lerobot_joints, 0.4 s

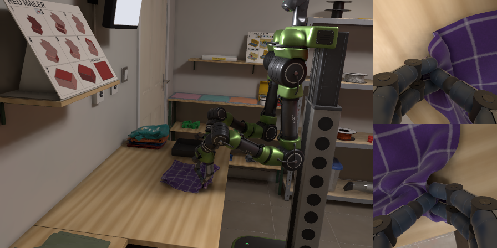R joints -38 1 116 22 -83 147, 391 71 52, 1 -1 -100, -26 -96 0, 0, tips 0 -8 144, 12 2 146, -12 1 146. L joints 24 -15 130 32 -90 132, 387 294 52, 0 0 -100, 86 -51 0, 0, tips 0 3 144, 12 -6 148, -12 0 144. Torso joints 572. Base. Camera 238 1663 678, 16 -95 -27, -98 -18 4
{"right_j1.pos": -37.8, "right_j2.pos": 0.5, "right_j3.pos": 115.5, "right_j4.pos": 22.4, "right_j5.pos": -82.6, "right_j6.pos": 146.7, "right_grip.pos": 0, "right_thumb_x.pos": 0.0, "right_thumb_y.pos": -7.6, "right_thumb_z.pos": 144.5, "right_index_x.pos": 11.5, "right_index_y.pos": 2.3, "right_index_z.pos": 145.7, "right_middle_x.pos": -11.5, "right_middle_y.pos": 1.3, "right_middle_z.pos": 145.6, "left_j1.pos": 23.9, "left_j2.pos": -14.6, "left_j3.pos": 130.3, "left_j4.pos": 31.6, "left_j5.pos": -89.6, "left_j6.pos": 132.4, "left_grip.pos": 0, "left_thumb_x.pos": 0.0, "left_thumb_y.pos": 3.3, "left_thumb_z.pos": 144.3, "left_index_x.pos": 11.5, "left_index_y.pos": -6.0, "left_index_z.pos": 148.2, "left_middle_x.pos": -11.5, "left_middle_y.pos": 0.3, "left_middle_z.pos": 144.4, "t1.pos": 571.8, "forward.pos": 0.0, "left.pos": 0.0, "turn_left.pos": 0.0}

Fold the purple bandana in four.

{"right_j1.pos": -36.1, "right_j2.pos": 1.7, "right_j3.pos": 111.2, "right_j4.pos": 24.0, "right_j5.pos": -80.4, "right_j6.pos": 144.3, "right_grip.pos": 0, "right_thumb_x.pos": 0.0, "right_thumb_y.pos": 13.3, "right_thumb_z.pos": 132.7, "right_index_x.pos": 11.5, "right_index_y.pos": -12.7, "right_index_z.pos": 137.7, "right_middle_x.pos": -11.5, "right_middle_y.pos": -14.4, "right_middle_z.pos": 137.5, "left_j1.pos": 22.5, "left_j2.pos": -12.7, "left_j3.pos": 125.9, "left_j4.pos": 30.8, "left_j5.pos": -87.5, "left_j6.pos": 132.5, "left_grip.pos": 0, "left_thumb_x.pos": 0.0, "left_thumb_y.pos": -17.5, "left_thumb_z.pos": 132.1, "left_index_x.pos": 11.5, "left_index_y.pos": 14.7, "left_index_z.pos": 137.4, "left_middle_x.pos": -11.5, "left_middle_y.pos": 12.6, "left_middle_z.pos": 137.5, "t1.pos": 571.8, "forward.pos": 0.0, "left.pos": 0.1, "turn_left.pos": 0.0}
